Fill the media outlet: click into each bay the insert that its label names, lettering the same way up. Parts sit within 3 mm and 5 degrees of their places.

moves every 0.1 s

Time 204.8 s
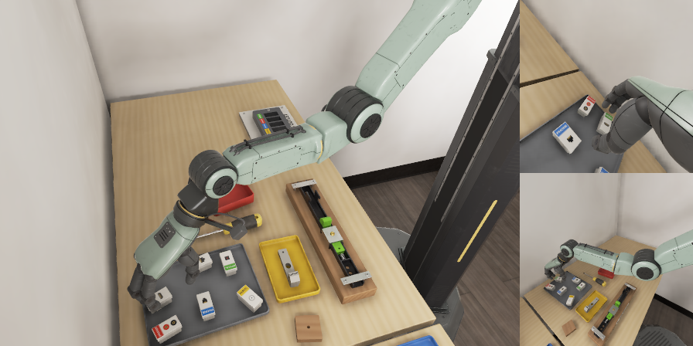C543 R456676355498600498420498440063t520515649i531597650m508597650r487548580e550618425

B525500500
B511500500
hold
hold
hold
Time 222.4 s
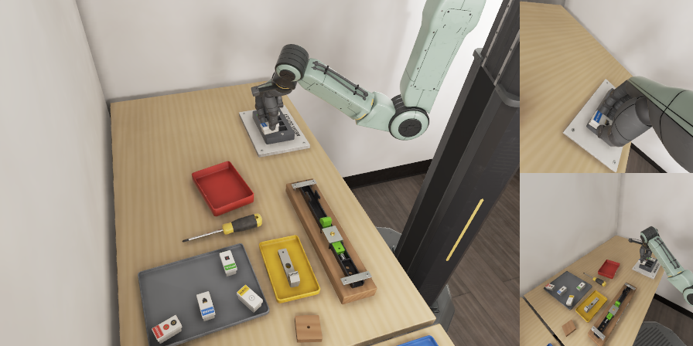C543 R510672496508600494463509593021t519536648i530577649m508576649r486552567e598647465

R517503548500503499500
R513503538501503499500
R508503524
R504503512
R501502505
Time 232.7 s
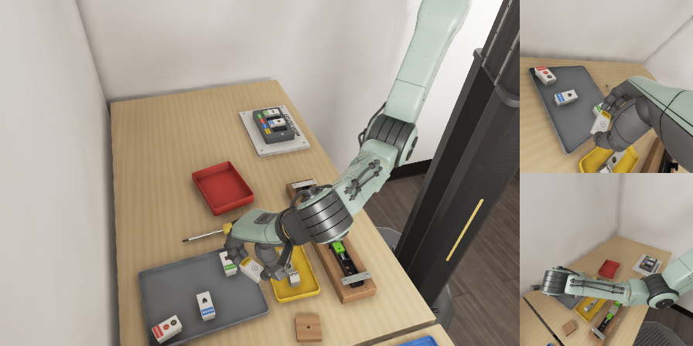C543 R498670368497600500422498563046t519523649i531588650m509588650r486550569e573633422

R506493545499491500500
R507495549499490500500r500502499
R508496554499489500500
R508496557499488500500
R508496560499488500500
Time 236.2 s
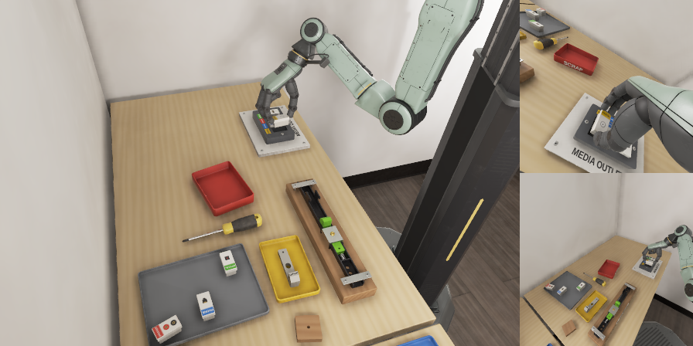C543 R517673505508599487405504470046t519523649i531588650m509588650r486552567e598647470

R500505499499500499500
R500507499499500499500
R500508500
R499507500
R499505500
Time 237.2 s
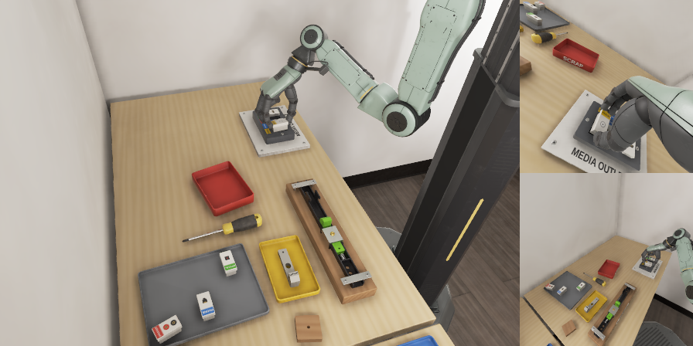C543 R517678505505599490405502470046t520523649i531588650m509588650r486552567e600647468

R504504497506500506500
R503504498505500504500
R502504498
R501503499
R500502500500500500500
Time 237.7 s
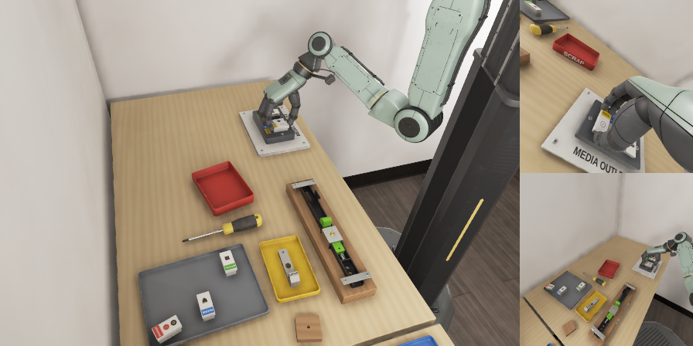C543 R518680504499600497405498470046t519523648i531588650m509588650r486552567e606647463

hold
hold
R501500500t503522496i499489498m499489498
Rt501509499i500495499m499495499
Rt500499500i500501500m501500500
R500499500m501500500
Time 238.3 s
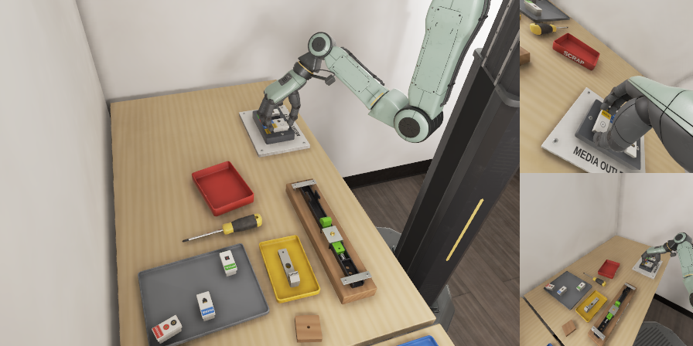C543 R518680504499600497405498470049t519521649i531589650m509589650r486552567e606647462

R500497500t500499500m500501500
R499495500i500501500
R496493499t500498500i500502500m500502500
R492493497501500500500t500495500i500507500m500506500r500499502
R486496495502500500500r500497507
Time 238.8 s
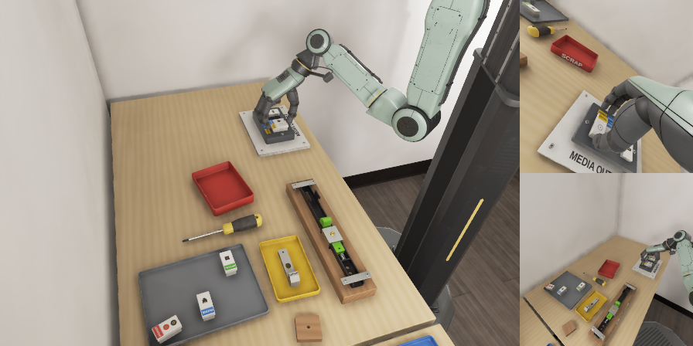C543 R515677503499600498404499471058t519517649i531594650m509594650r486551568e605647464

R482499494502500499500i500504500r500497508
R485503495r500498508
R490506497t501500500r500499506
R496509499t500501500
R499511500
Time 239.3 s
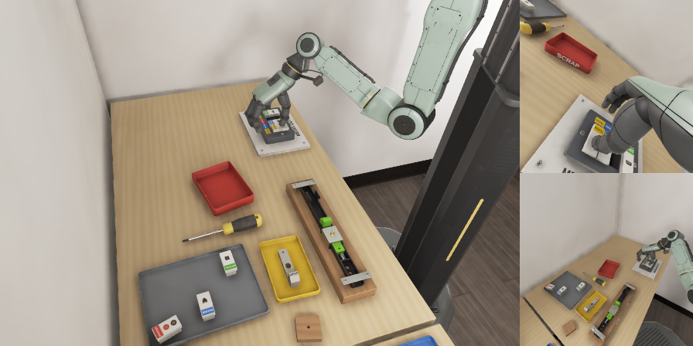C543 R510679501500600500404500470062t520515649i531596650m509596650r487548579e602647466

R500514500r500500501
R500518500
R500518500
R501518499
R502518499499499503500t499503501
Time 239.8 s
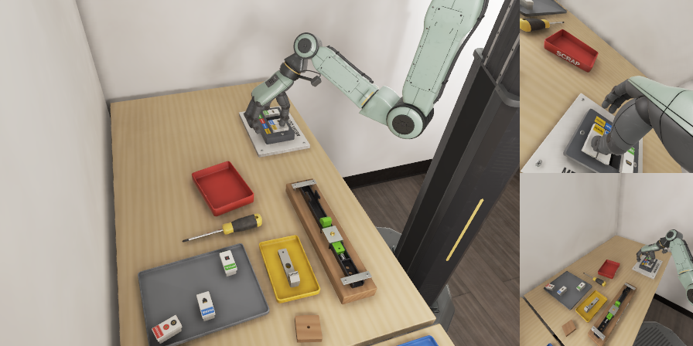C543 R509679501503600501404503471063t520514648i531596650m509596650r487548580e601647467

hold
R502516500i500501500m500501500
R501512500
R501505498t498502501
R499496493
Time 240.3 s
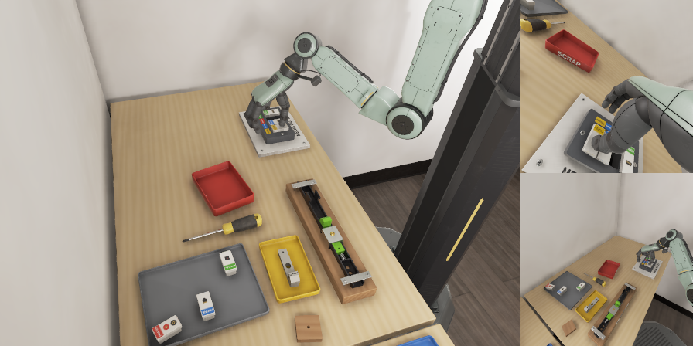C543 R509679501503600501405503470063t519515649i531597650m509597650r487548580e601647467

R497487486499499504500
R492483473499498503500t501500500
R487486459499498502500t501499500
R483492449500497502500
R481496445500497501500t500499500
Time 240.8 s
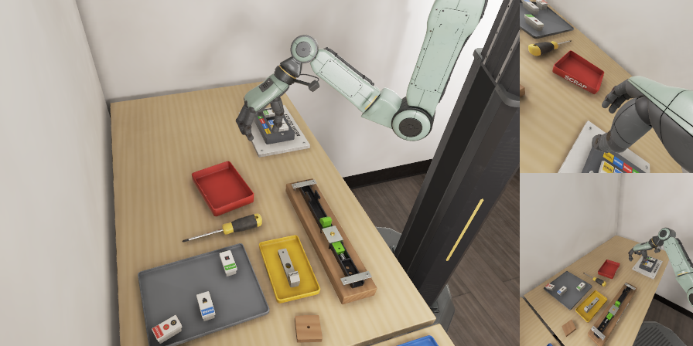C543 R503673481500600501406500466062t519516649i531597650m509597650r487548580e603647465

R481497443499497501500
R481496442499497501500
R481496441499497501500
R480496440499496501500
R479496439499496501500
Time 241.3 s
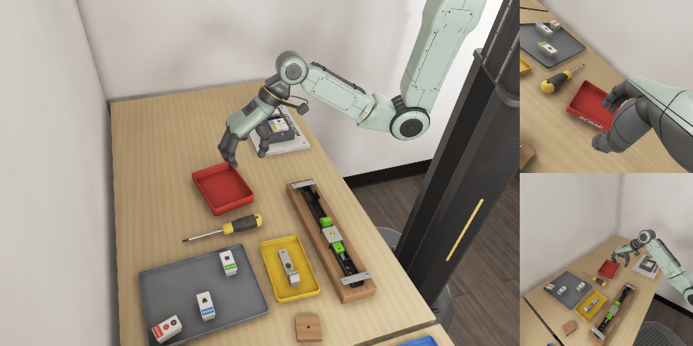C543 R492671449499600501408500461062t519516649i531597650m509597650r487548580e599647465

R479496439499497501500
R479497439499497500500
R480498439499496500500
R479499439499496501500
R479500439498497501500
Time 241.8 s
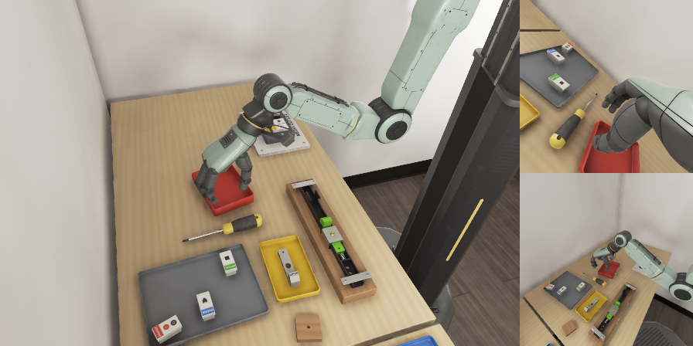C543 R482670418499600501410500456062t519516649i531597650m509597650r487548580e584645459

R479501439498497501500
R479502440499497501500
R480503440499497501500
R480503439499496501500
R479503439499496501500
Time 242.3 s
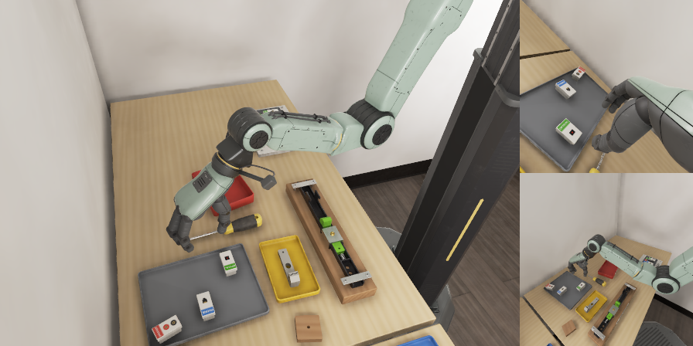C543 R471671385499600500413499450062t519516649i531597650m509597650r487548580e568639445

R479503439499497501500
R479503442499497501500
R480503444499497501500
R482502448499497501500
R483500452
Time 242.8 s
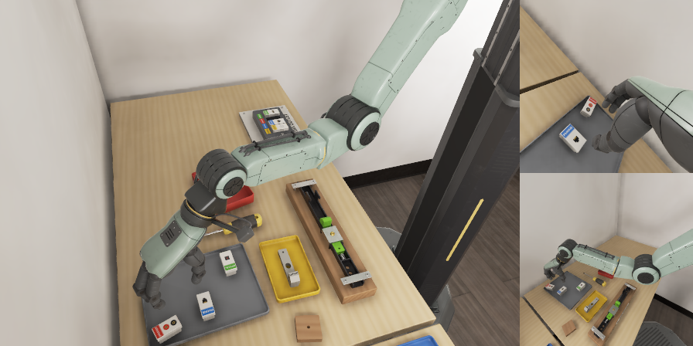C543 R460674351499600499417499445062t519516649i531597650m509597650r487548580e552625427

R486501460499498502500
R490504472
R494507484499499501500
R496507494
R498506499
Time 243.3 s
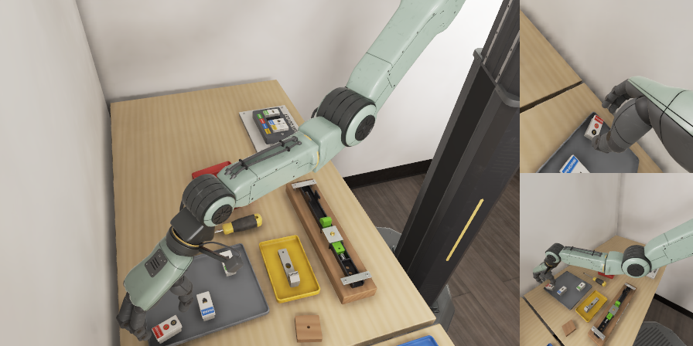C543 R456676340498600499418497443062t519516649i531597650m509597650r487548580e545615417

hold
hold
hold
hold
R499503501
R499506500
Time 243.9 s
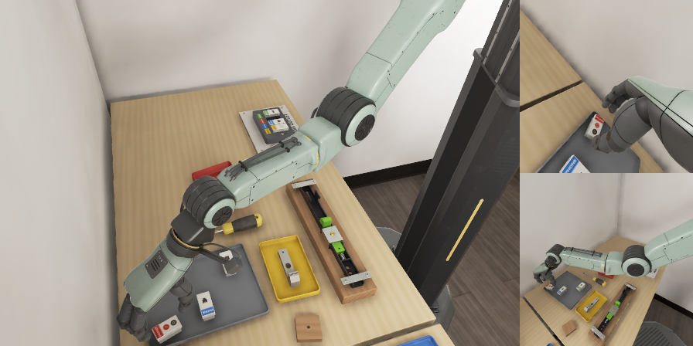C543 R456678340497600498418497443062t519516649i531597650m509597650r487548580e545615417

R500509500
R500511500
R500512500
R500512501t500501500i500498500m500498500
R500509501t500505500i500495500m500494500
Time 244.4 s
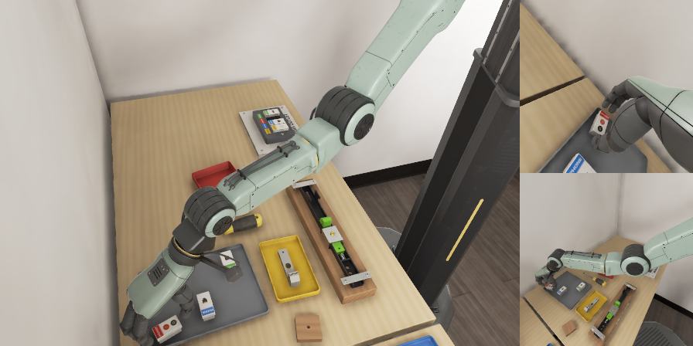C543 R456684340498600498418497443061t519516649i531596650m509596650r487548580e545614417

R500506500t500508500i500491500m500491500
R500503500t500510500i500495500m500494500
R500501500t500504500i500495500m500494500
Rt500503499i499498500m500497499
Rt501512498i499493499m499492498r500500497
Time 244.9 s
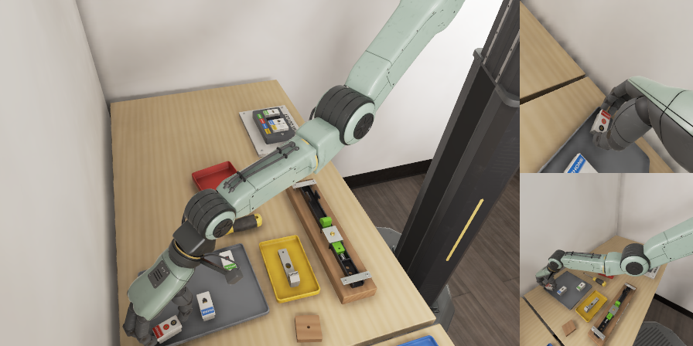C543 R456685340497600498418497443049t519521649i531589650m509589650r487548580e544613416

Rt502523495i499489498m499489496r500500496
Rt502526494i499488497m499488496
R500499500t502527493i499486497m500486496r500500497
R500494500t502527494r500500497
R500488501r500500497
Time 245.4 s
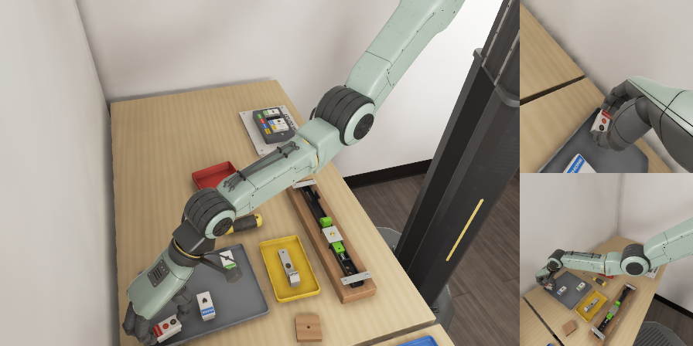C543 R456684340497600498418497443046t520523649i531588650m509588650r487548574e544613416

R501481504r500501497
R503476508r500501497
R506478518500501499500
R509483528500502499500t501527494r500501497
R512489537499502499500
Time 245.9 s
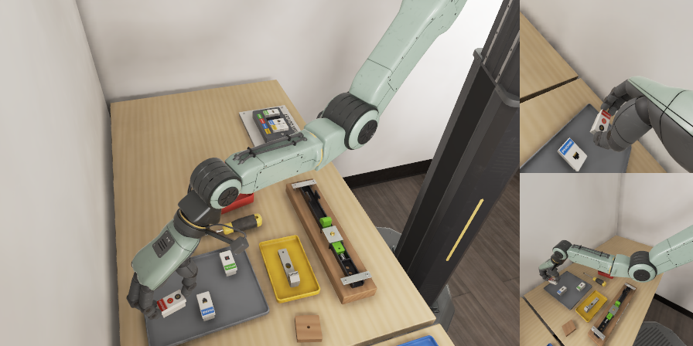C543 R459673349497600498417497445046t519523649i531588650m509588650r487550569e549621423

R514495544499502499500
R516498551499502499500r500502498
R518498556499502499500
R519498559499503499500
R520497561499503499500
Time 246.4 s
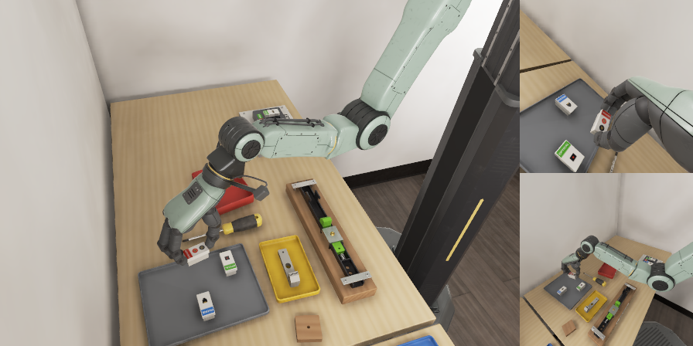C543 R468671379498600495414495449046t519523649i531588650m509588650r486552567e563636441

R520497561499503499500
R520497561499503499500
R520498561500503499500
R519498561500503499500
R519499561499503499500
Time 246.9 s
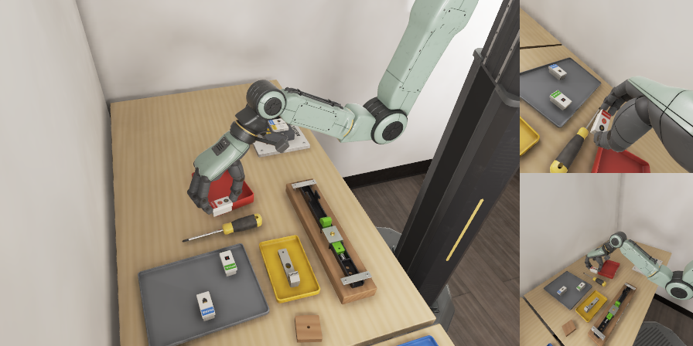C543 R479669412497600492411494454046t519523649i531588650m509588650r486552567e580644457

R519500562499503499500
R520500562499503499500
R520501561499503499500
R519502561500503499500
R518503560500503499500
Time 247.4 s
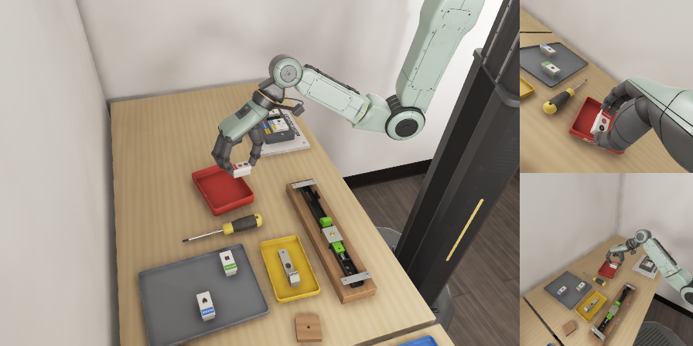C543 R490669445497599489409493459046t519523649i531588650m509588650r486552567e595647465

R518503558499503499500
R518504557499503500500
R518505556500503500500
R518505556500503499500
R517504556499502499500t503527494
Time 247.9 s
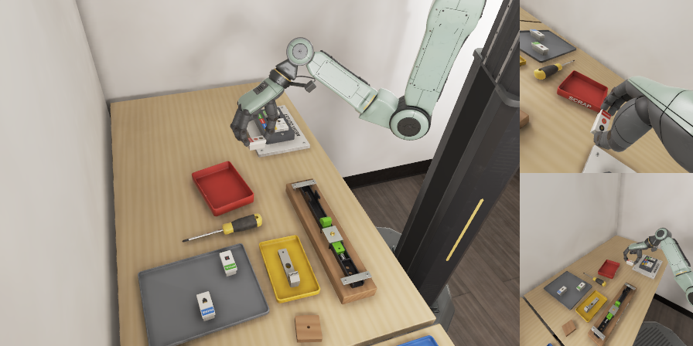C543 R500671475496599487407492464046t519523649i531588650m509588650r486552567e602647466

R517504557499502499500
R518504559500503499500
R519504560500503499500
R519504560499503499500
R517503554499503499500
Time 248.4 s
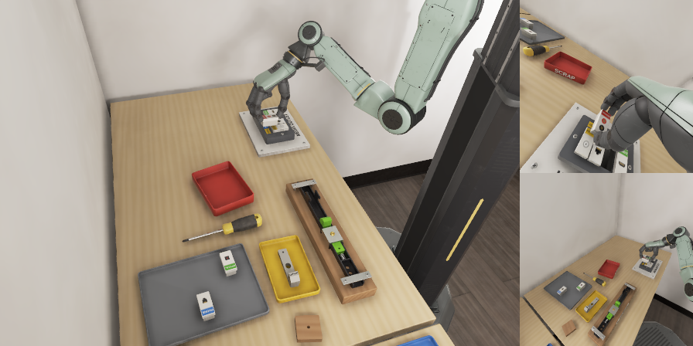C543 R510672507496599484405491469046t519523649i531588650m509588650r486552567e597647471

R514502546500502499500
R510502532500502499500
R505502518
R502502507
R500500502501500500500
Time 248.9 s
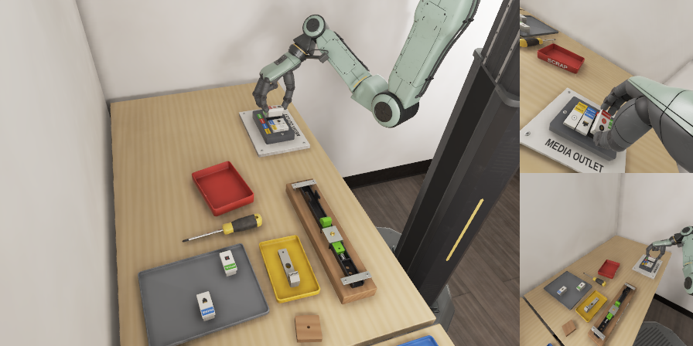C543 R514673519496599483405491471046t519523649i531588650m509588650r486552567e594646477

hold
hold
R500501500
R500504500
R500507500501501500500
R500508500
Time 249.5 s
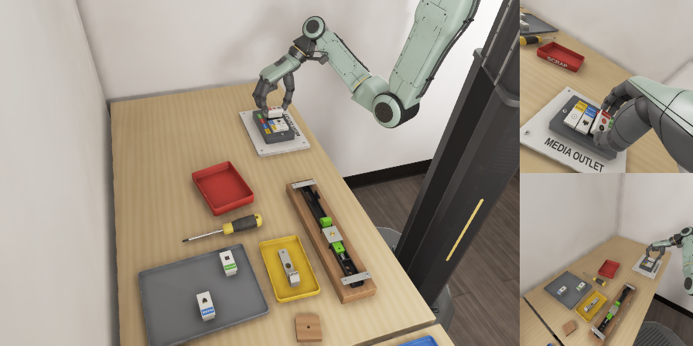C543 R514675519496599484405491472046t519523649i531588650m509588650r486552567e594646476

R500508500
R500506500
R500503501
R501501501501500500500
R501501501503500500500
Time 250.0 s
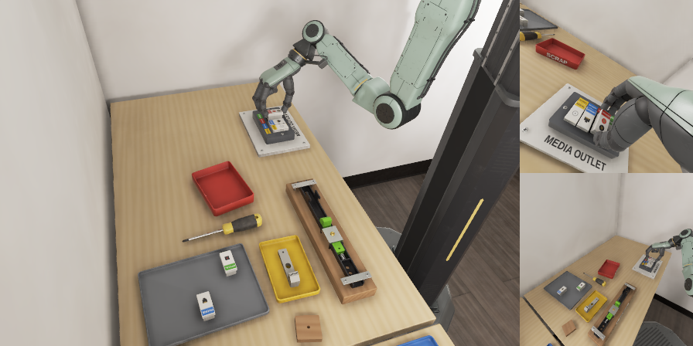C543 R514677519496599485404491472046t519523649i531588650m509588650r486552567e595646476

R501502498506500499500
R500503496509500498500
R500504496509500498500
R500505496507500499500
R500505497
